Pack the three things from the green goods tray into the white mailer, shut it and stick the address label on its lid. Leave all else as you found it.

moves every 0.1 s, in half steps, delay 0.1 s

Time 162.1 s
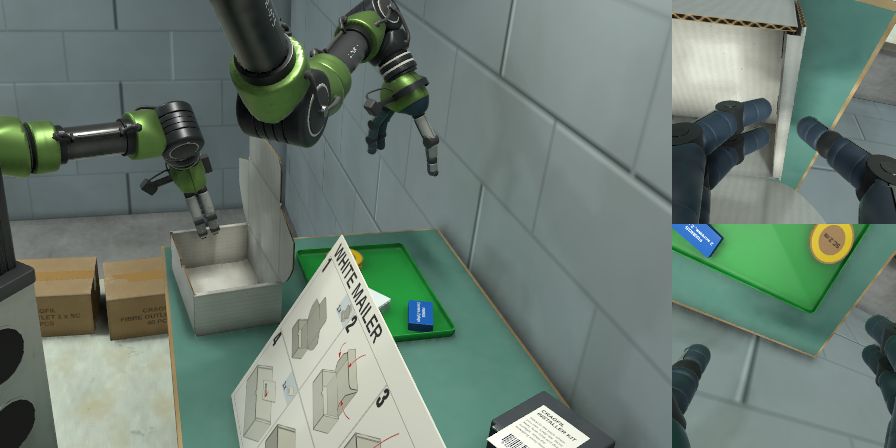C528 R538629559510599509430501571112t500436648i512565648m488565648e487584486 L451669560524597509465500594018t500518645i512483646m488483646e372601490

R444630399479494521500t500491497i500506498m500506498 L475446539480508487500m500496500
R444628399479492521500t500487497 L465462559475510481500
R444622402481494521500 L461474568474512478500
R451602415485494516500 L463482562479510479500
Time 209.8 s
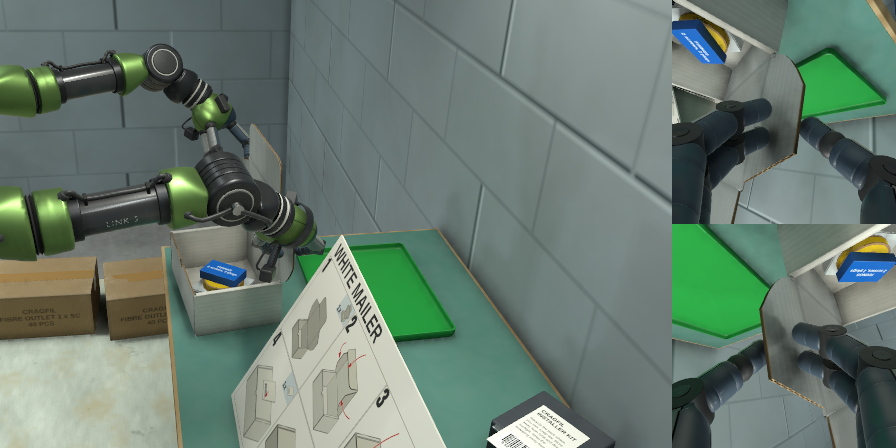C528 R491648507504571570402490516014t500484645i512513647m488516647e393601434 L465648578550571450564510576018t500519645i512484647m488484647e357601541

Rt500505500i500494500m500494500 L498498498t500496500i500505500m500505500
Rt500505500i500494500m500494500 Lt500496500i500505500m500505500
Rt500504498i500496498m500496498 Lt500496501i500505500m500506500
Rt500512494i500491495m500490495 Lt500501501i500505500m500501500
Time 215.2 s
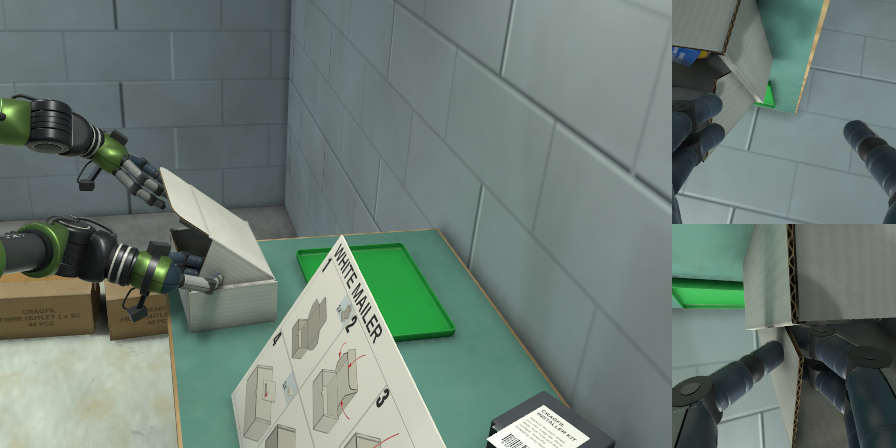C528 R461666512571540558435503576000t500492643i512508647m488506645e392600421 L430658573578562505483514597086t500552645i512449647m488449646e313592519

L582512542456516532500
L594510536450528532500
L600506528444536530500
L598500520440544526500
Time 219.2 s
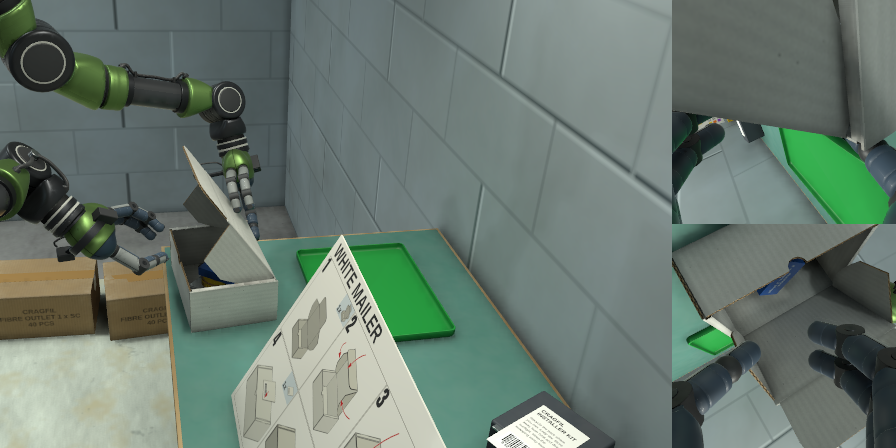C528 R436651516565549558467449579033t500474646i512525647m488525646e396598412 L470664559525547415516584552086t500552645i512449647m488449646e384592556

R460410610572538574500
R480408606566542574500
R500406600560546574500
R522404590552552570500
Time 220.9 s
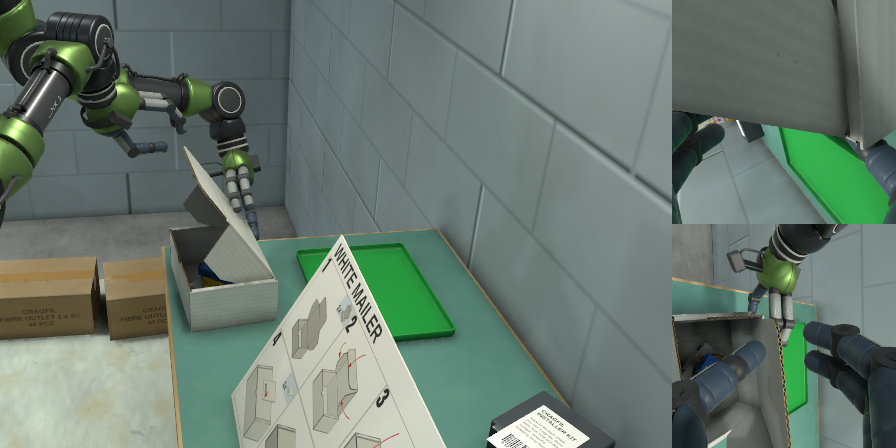C528 R438621548560557556557420519025t500479646i512521647m488521647e396601440 L470664560526547415516584552086t500552645i512449647m488449646e384592556

R526532506500500502500t500506500i500495500m500495500
R530536508t500506500i500495500m500495500
R528534508t500506500i500495500m500495500
R522528506500500502500t500506500i500495500m500495500
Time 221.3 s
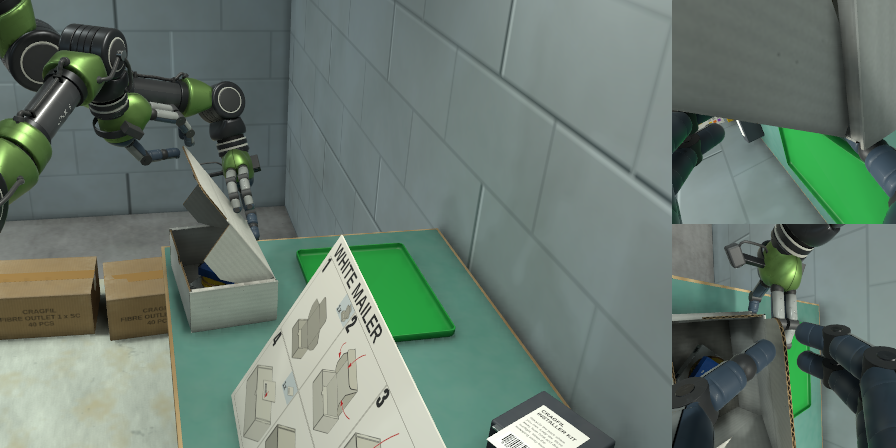C528 R442626550560557556558421519013t500486646i512516647m488516647e397601440 L470664560526547416516584552086t500552645i512449647m488449646e384592556

R514518502t500506500i500495500m500495500
Rt500506500i500495500m500495500
Ri500495500m500495500
Rt500500499i500499500m500495500
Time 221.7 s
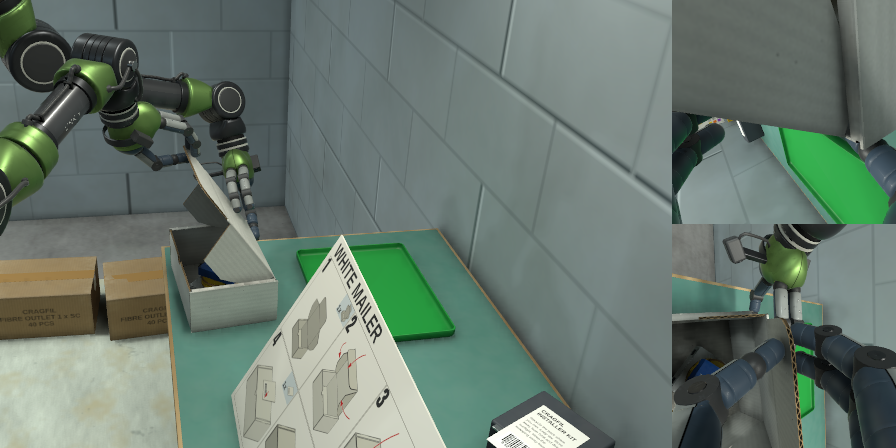C528 R444629551559558556558421519001t500492646i512512647m488510647e397601441 L470664560526547415516584552086t500552645i512449647m488449646e384592556

R496506496502500490500t500502499i500497499m500499500
R486516494508500474500t500508496i500493497m500496498
R476526490512500456500t500514494i500490496m500492496
R470534488516500444500t500516492i500486494m500488494
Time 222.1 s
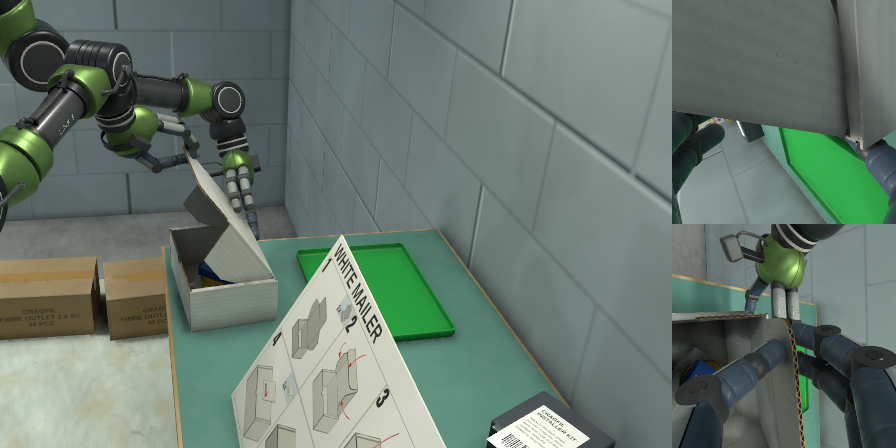C528 R444630550563552557553417517000t500494645i512511647m488509647e397601440 L470664560526547415516584552086t500552645i512449647m488449646e384592556

R470540486520500436500t500514493 L498498498
R472546488522500430500i500485493 Li500499500
R476554490524498424500
R482562492524498422500t500512494i500484493
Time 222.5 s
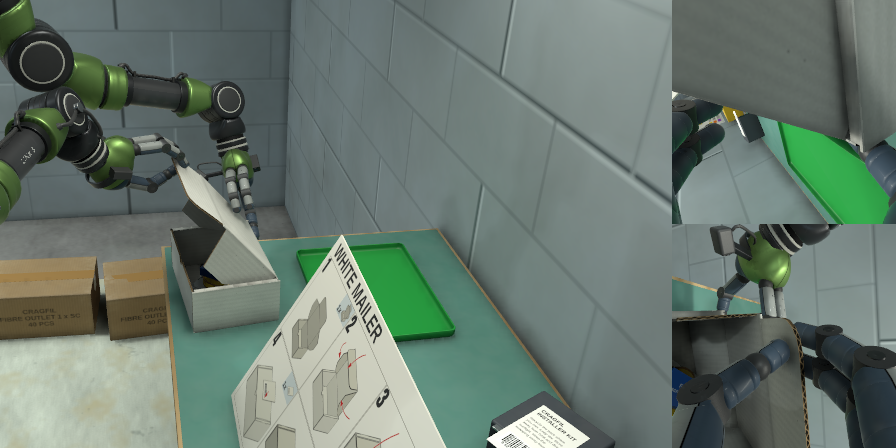C528 R440635549577521560521403507000t500496644i512513648m488509647e395601431 L470664559526547416517584552086t500553645i512449647m488449646e384592556

R488566496522496426500 Lt500499500
R496570500520496432500t500509496i500481492m500485493
R504566504518496442500 Lt500497500
R512562508514498454500t500506498i500480492m500484493
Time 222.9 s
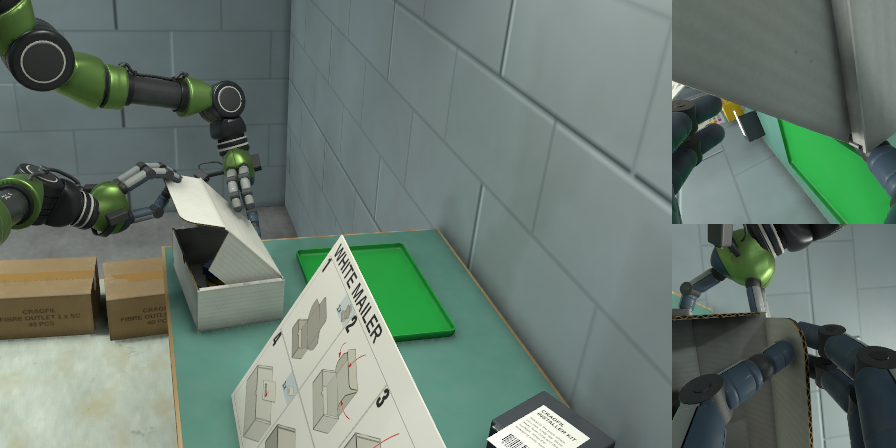C528 R438643548578485561485401495000t500499643i512514648m488511647e395601433 L471664560526547416517584552088t500554645i512449647m488449646e384592556

R516552508510498466500 Lt500496501
R520544508508498476500
R520532506506498484500t500510495i500484493
R516522506 Lt500497500
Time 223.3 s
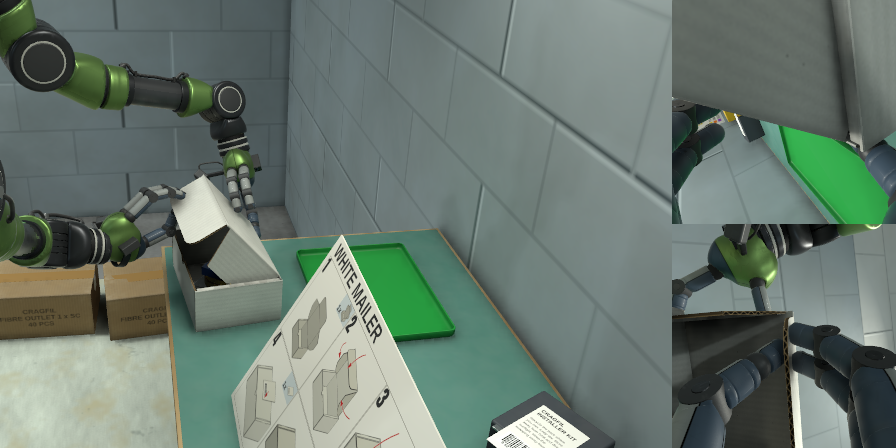C528 R440652549571462560462408487000t500495645i512510647m488511647e395600447 L471664560526547416517584552086t500553646i512449647m488449646e384592556

Ri500487494
R506506502
hold
hold
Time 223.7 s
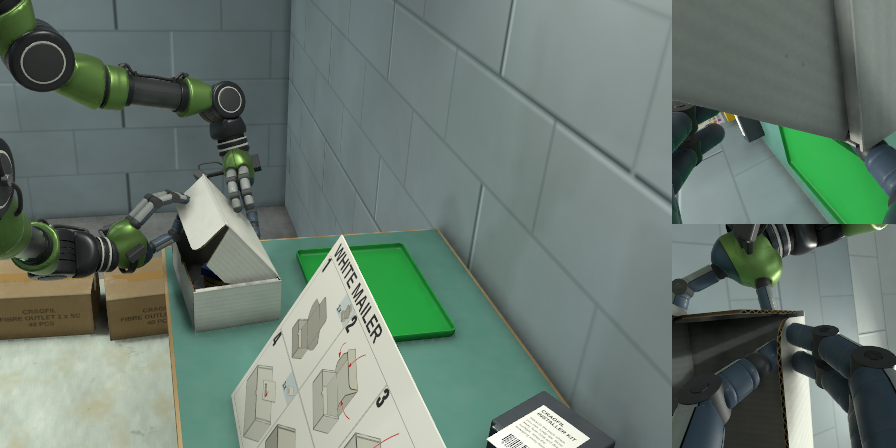C528 R442654550570460559460410486000t500495645i512510647m488511647e395599454 L471664560526547416517584552086t500552645i512449647m488449646e384592556

hold
R504512496490498526500t500506497i500494497m500492497 L498500498500498502500
R506520496482496548500t500501500i500500501m500499500 L498498500500496500500
R500518494478496568500t500499500i500502500m500501500
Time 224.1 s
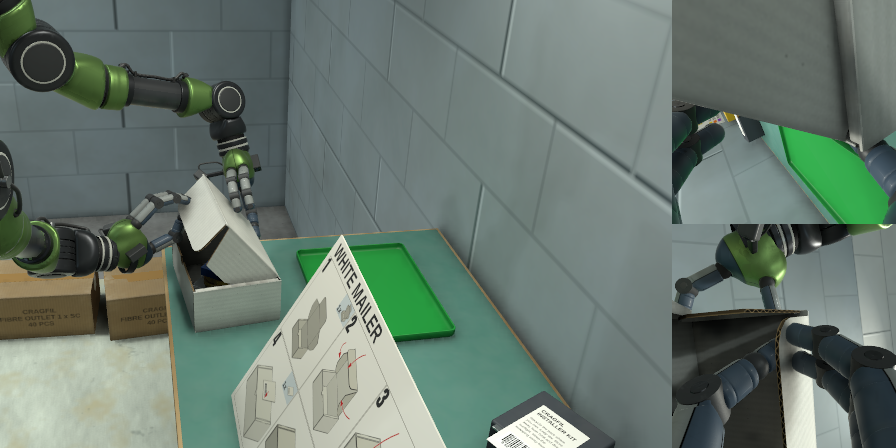C528 R442655550572465560464407489001t500493646i512510647m488513647e395599453 L471664560526547416517584552086t500552645i512449647m488449646e384592556

R492508494478496572500t500498499i500502499m500500499 L496498498500498498500
R486500496478496574500t500498498i500501498m500498498 L496500496500500498500
R484498498478496572500t500492499i500505499m500499498 L494502496502502496500
R484500498478496570500t500488498i500510499m500500497 L494502496502504494500
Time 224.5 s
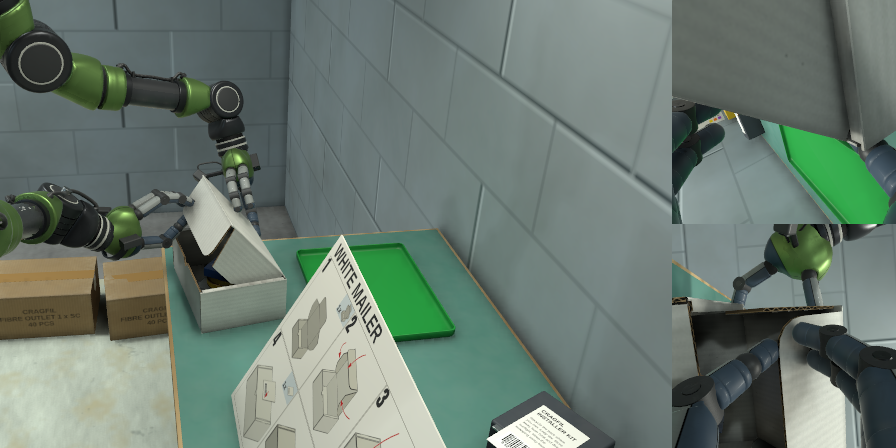C528 R442657549578497563496400500014t500488646i512515647m488524649e395601438 L471664560527547416517583552086t500553645i512449647m488449646e383592556

R484502498480498566500t500487499i500507500 L492504494502504492500
R484506498480498562500t500494500i500503500m500497497 L492504494502504490500i500501500
R484508498482498558500t500499501 L492504492504506490500
R486512498484498550500m500495499 L492504492504506488500
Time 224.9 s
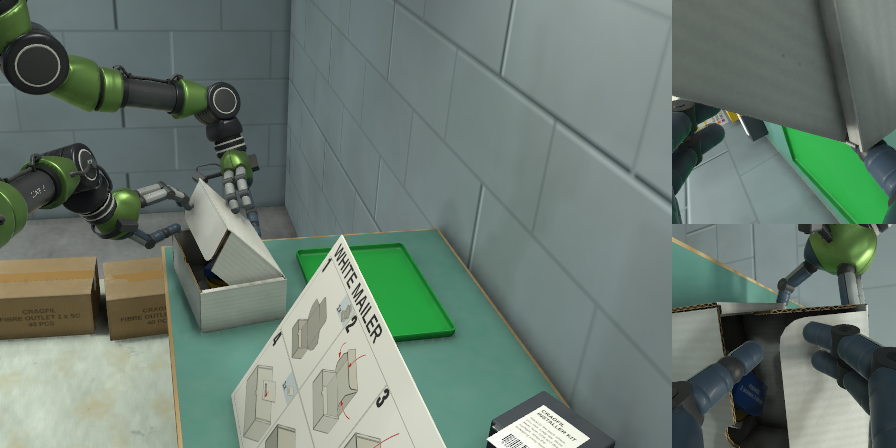C528 R440659548571535561535407513031t500476645i512522646m488526646e395601433 L470665560528547416523581553086t500552645i512448647m488449646e382593555

R490514500488498540500 L492504492504508488500
R492518500490500532500t500501500 L492506492502508488500
R494520500492500524500 L490508492504508488500
R496522498494500520500m500500501 L490508492504508488500i500501500
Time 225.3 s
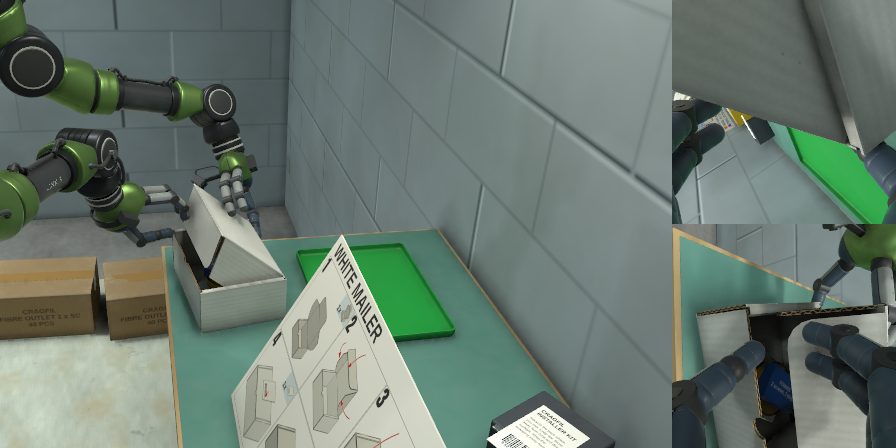C528 R438662548561554558554418520027t500478646i512521647m488522645e395601435 L470665559527547416530578554085t500551645i512449647m488449646e380594554

R496522498496500516500 L490508492504508486500
R498520498496500514500m500502502 L492508492504506488500t500500501
R498518498496500512500 L492508492504506488500
R496518498m500504502 L492508492502506488500i500502500
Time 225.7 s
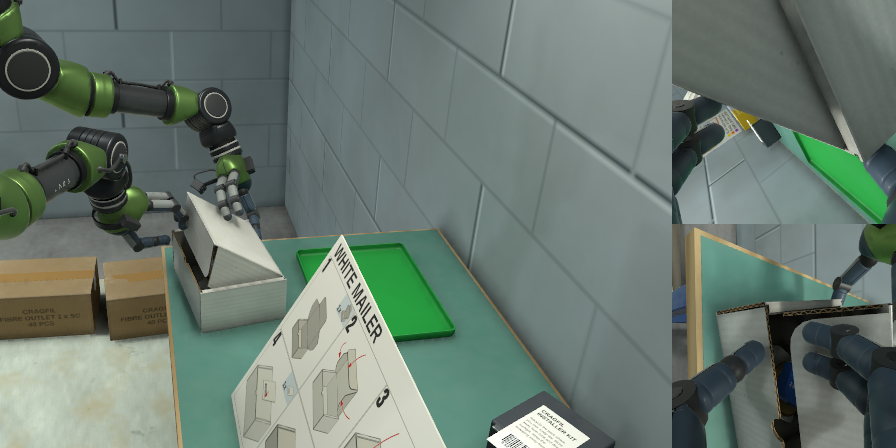C528 R437665547556560557561423522026t500478646i512521647m488520645e396601437 L469666559527547416538575555085t500551646i512448646m488449646e379595553

R496520498m500504502 L492508492502506488500t500501500
R494520498m500505502 L492510492504508488500
R490518496500500502500m500506502 L492510492504508490500
R486506490m500506502 L492512494504508490500t500500499
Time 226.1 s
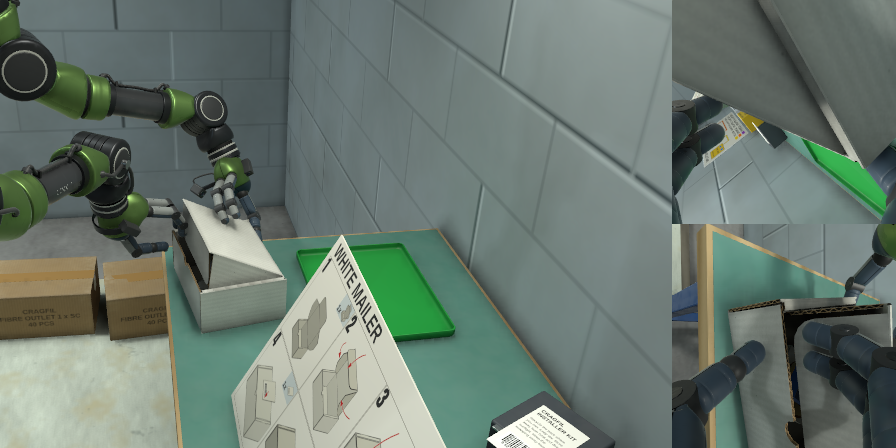C528 R436669547555562556562425523026t500478646i512521647m488521646e396601438 L468667558528547416544571554086t500552646i512449646m488449646e377595553

R480492480m500506502 L492512494504506488500
R470474466m500506502 L492516494504508486500
R460464454m500506501 L492520492506508486500i500502501
R460464452m500503500 L494522492506508484500i500503501
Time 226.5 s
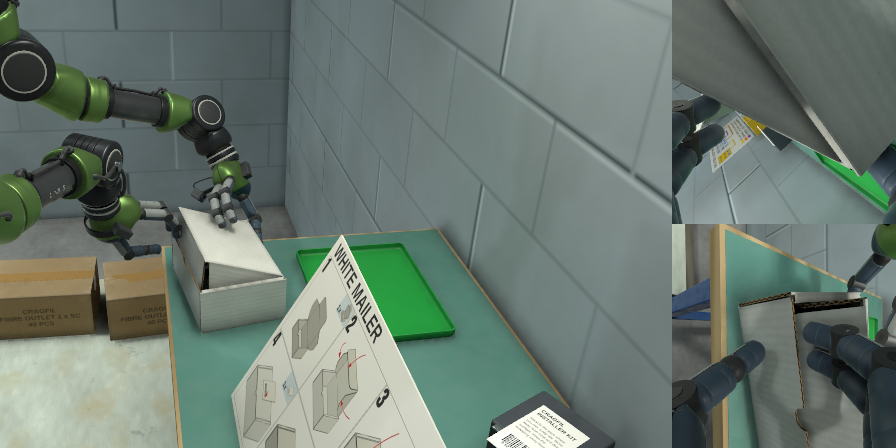C528 R433667544554563556563426523028t500478646i512521647m488525648e395601435 L468669557527547416550568554086t500552645i512447646m488449646e377595553

R466470460m500496499 L496524494506508486500
R480480476m500494499 L496524494504506488500i500505501
R490490488 L498524496504504490500
L496522496
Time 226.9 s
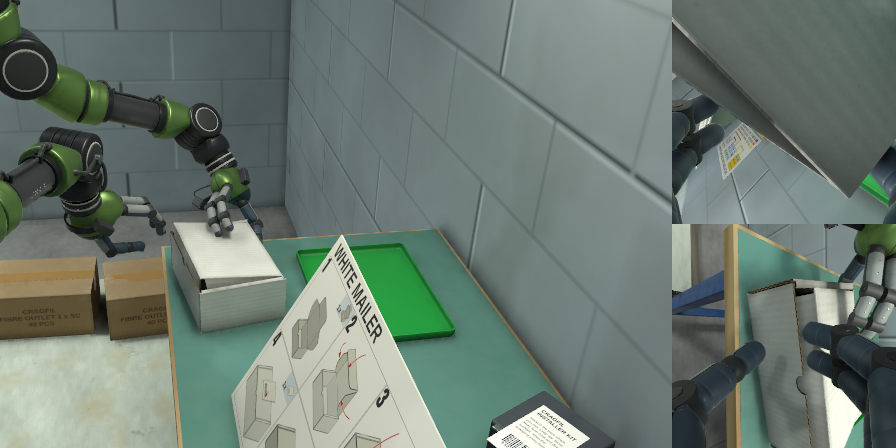C528 R428663538554563556563426523027t500478646i512521647m488523647e394601427 L467673557527547416557563553087t500552645i512447647m488449646e378595553

L496520496502502496500i500506500
hold
L498506498
L500496500502500498500i500506500
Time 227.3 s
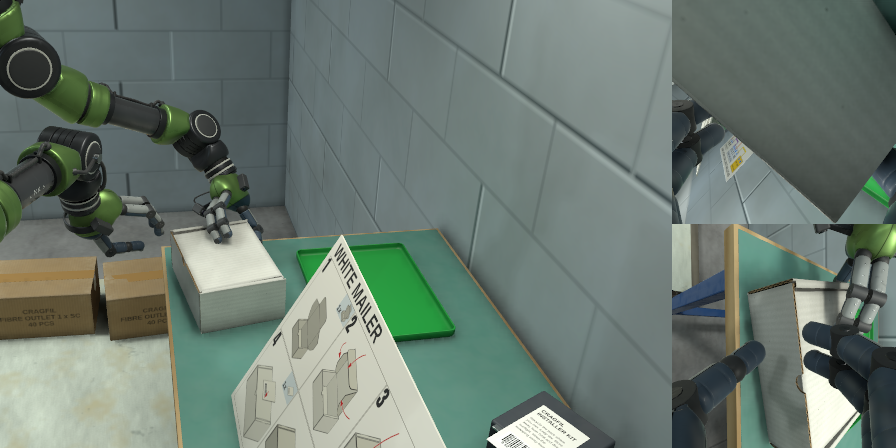C528 R428663538554563556563426523026t500478646i512521647m488521647e394601426 L467675556527546416559562553086t500552645i512448646m488449646e379594554

L500488506
L500472518
L498456534i500506501
L492446552i500501500
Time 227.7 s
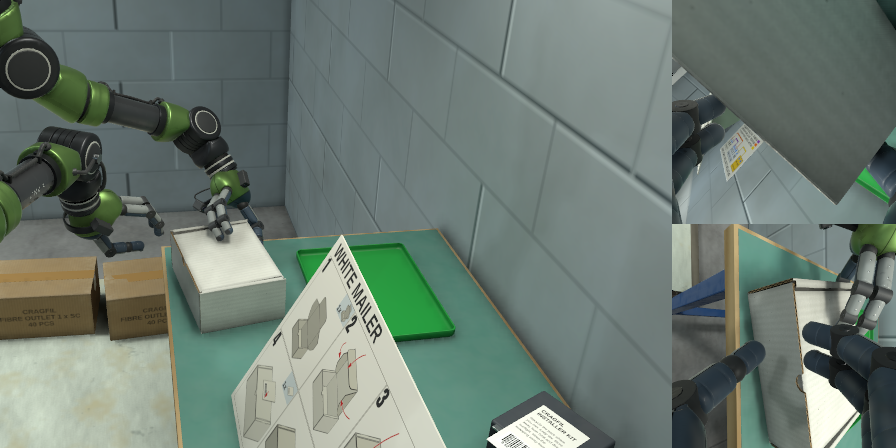C528 R428663537554563556563426523026t500478646i512521647m488521647e394601426 L467673558527547416559561553084t500552645i512452646m488449646e378595554

L486444562i500497500
L484452560i500496500
L486462548
L492476528i500498500
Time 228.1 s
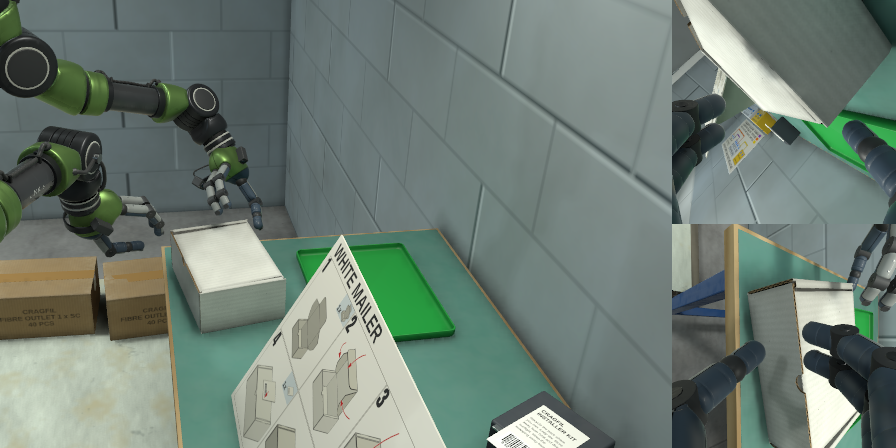C528 R428663538554563556563426523026t500478646i512521647m488521647e394601426 L465665567528547416559561553085t500552645i512451647m488449646e376595556

hold
hold
hold
hold
B501498505
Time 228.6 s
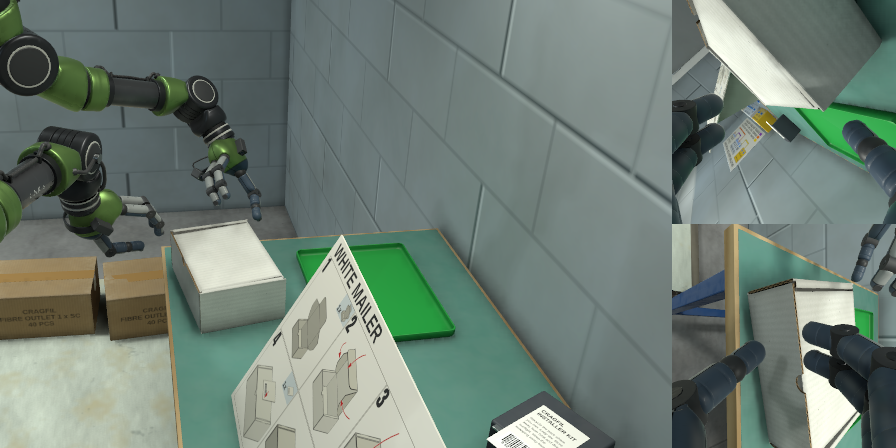C528 R428663538554563556563426523026t500478646i512521647m488521647e394601426 L465663570527547416559561553085t500552645i512449647m488449646e376595557

B504492519
B508485537
B511479552
B513476560
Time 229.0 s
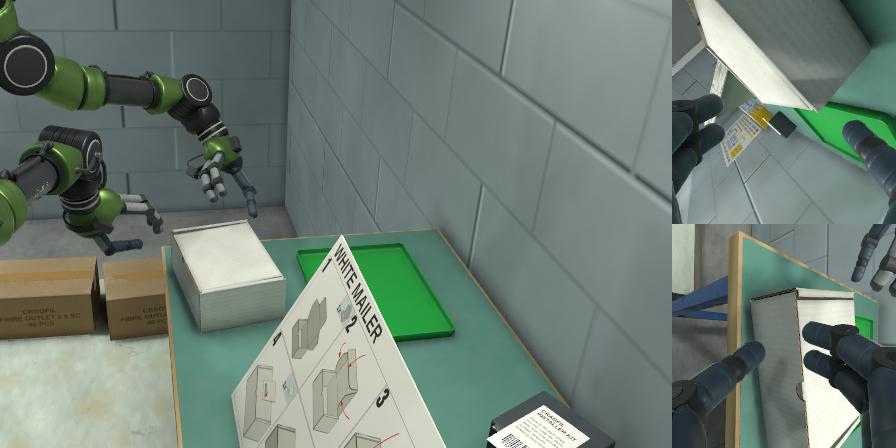C528 R427663540551563558561426526026t500478646i512521647m488521647e399601426 L462663574532547417556561556085t500552645i512449647m488449646e375595556

B513476559
B511480550
B507487533
L493498503
